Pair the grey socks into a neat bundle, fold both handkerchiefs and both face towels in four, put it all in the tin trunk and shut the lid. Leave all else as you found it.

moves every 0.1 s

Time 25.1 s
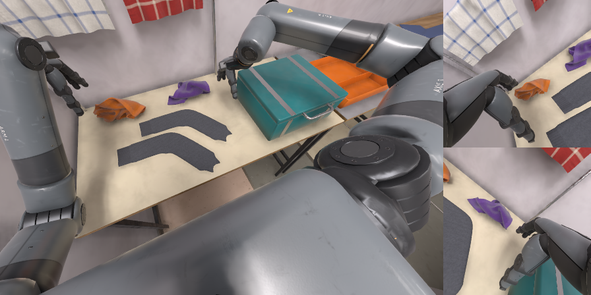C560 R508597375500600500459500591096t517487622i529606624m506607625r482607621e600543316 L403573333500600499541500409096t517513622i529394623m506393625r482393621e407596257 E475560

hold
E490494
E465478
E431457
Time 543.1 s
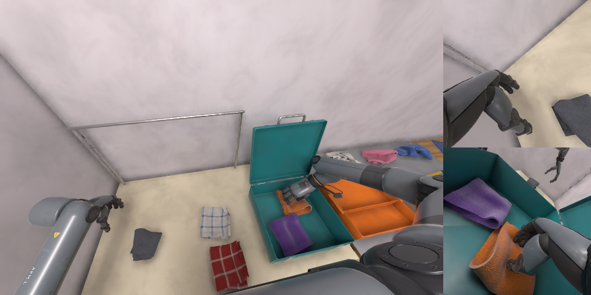C545 R593681336498600500402498482040t517519623i526575625m506575625r485576621e616571284 L394653306503598480514479403080t517502623i528406625m506405624r483406621e407613205 E490545

R505503500 L490500496500498500500
R509501501i500500499m500500499 L482500494500497500500
R507495499 L486500495
R502489497
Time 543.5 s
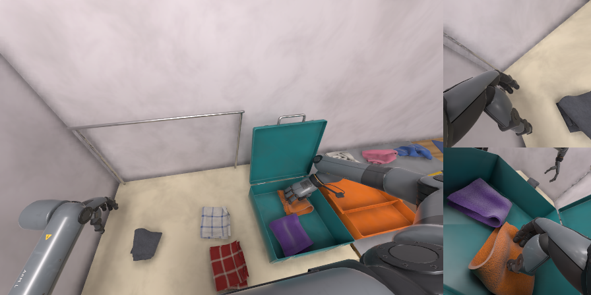C545 R595680336498600500402498482040t517518623i526575625m506575624r485576621e616570283 L390653305504598480517479404080t517502623i528406625m506405624r483406621e407612204 E490545

R499484497
R497483495t500501500
R492487485 L500500500500499500500
R487492473
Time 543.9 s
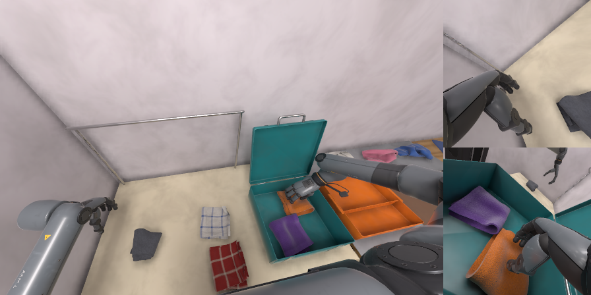C545 R593674333499600500402499482040t517518624i526575624m506575624r485576621e619564280 L389653304504598480517479404080t517502623i528406625m506405624r483406621e406612204 E490545

R485494467
R485494467
R485495467
R484496467
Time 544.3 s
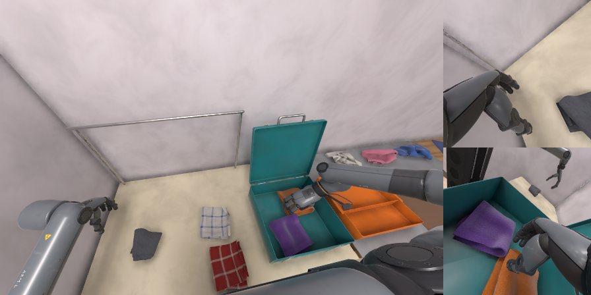C545 R587672319499600500402499482040t517519624i526575624m506575624r485576621e623556273 L389653305504598480518479404080t517502623i528406625m506405624r483406621e407612204 E490545

R485501467
R487507466
R488509465e501494496
R489509468
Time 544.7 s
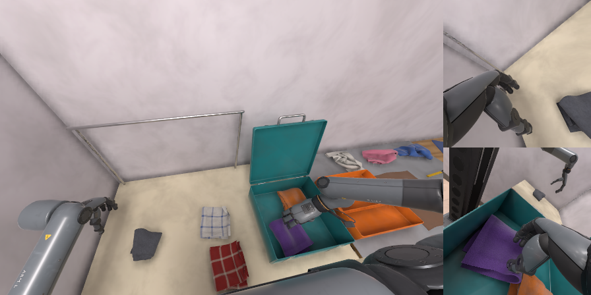C545 R581674304499600500402499482040t517519624i526575624m506575624r485576621e624551270 L389653305504598480518479404080t517502623i528406625m506405624r483406621e407612204 E490545

R493509480
R497510492
R500510499
R501510500 L500500500
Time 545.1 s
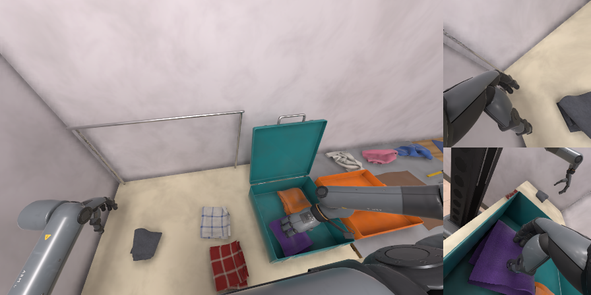C545 R579678299499600500402499482040t517519624i526575624m506575624r485576621e624553270 L389653305504598480518479404080t517502623i528406625m506405624r483406621e407612204 E490545

R500510499
R499509499
R495505499500501500500
R491502499500502500500
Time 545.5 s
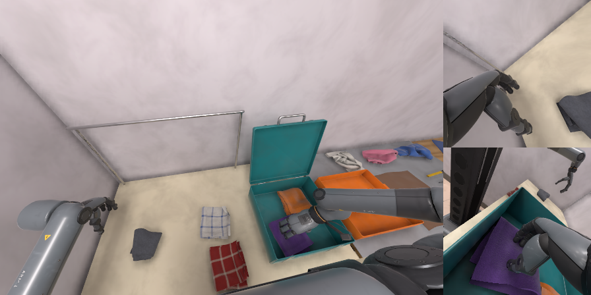C545 R578681299499600500402499483040t517519624i526575624m506575624r485576621e624556270 L389653304504598480518479404080t517502623i528406625m506405624r483406621e406612204 E490545

R489500499500503500500
R489500499500503500500
R489500499500503500500
R488500499500503500500
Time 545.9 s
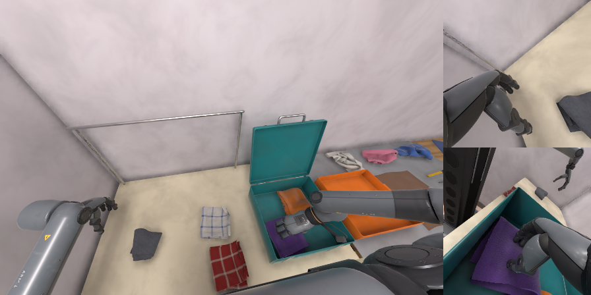C545 R574681298499600500401499487040t517519624i526575624m506575624r485576621e624556271 L389653304504598480518479404080t517502623i528406625m506405624r483406621e407612204 E490545

R489500499500503500500
R489499499500503500500i500500501m500500501
R494495500
R498490501
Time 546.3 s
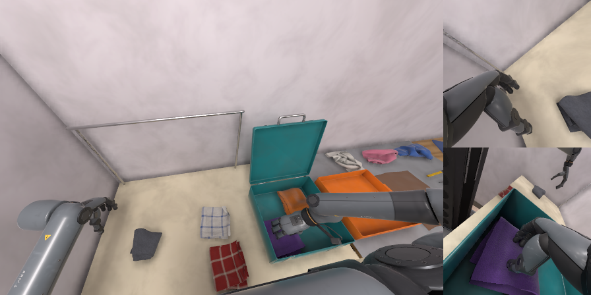C545 R570681298499600500400499491040t517519624i526575625m506575625r485576621e624556271 L389653304504598480518479404080t517502623i528406625m506405624r483406621e407612204 E490545

R500487502
R499487502i500500499
R499487503
R500488502
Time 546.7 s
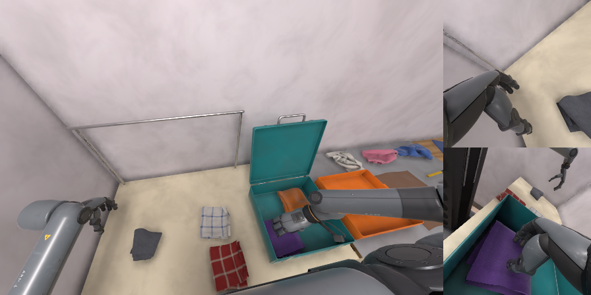C545 R569675299499600500400499491040t517519624i526575625m506575625r485576621e624552270 L389653304504598480518479404080t517502623i528406625m506405624r483406621e407612204 E490545

R500492501
hold
hold
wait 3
L499500500
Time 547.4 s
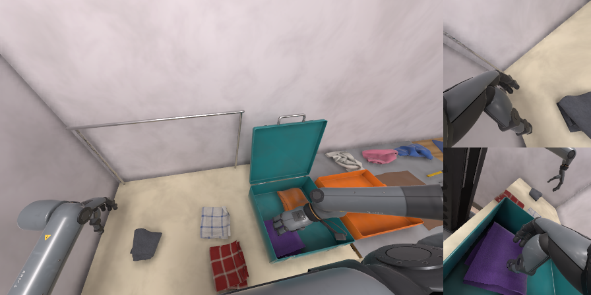C545 R569673299499600500400499491040t517519624i526575624m506575625r485576621e624550269 L389653304504598480518479404080t517502623i528406625m506405624r483406621e407612204 E490545

hold
hold
hold
R498487506t500498500i500502500m500502499r500501500
